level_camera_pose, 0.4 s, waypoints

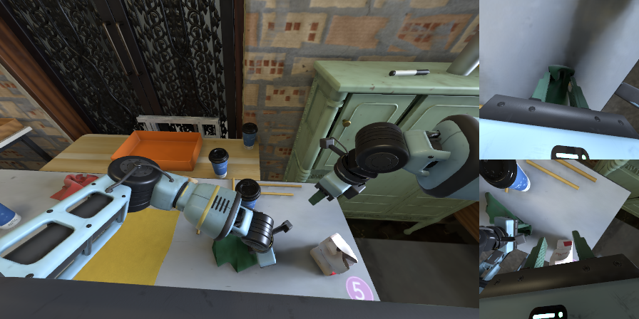R 230 394 249, -10 98 14, 82 0 57, 51. L 89 610 161, 21 98 2, 16 -1 -99, 35. Base. Head 3 45. Camera 629, 0 71 71, 100 0 0
R558599312490598514582500557051 L522653290521598502516499401035 B500500500 E500500

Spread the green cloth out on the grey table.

L522653290521598503517499401025
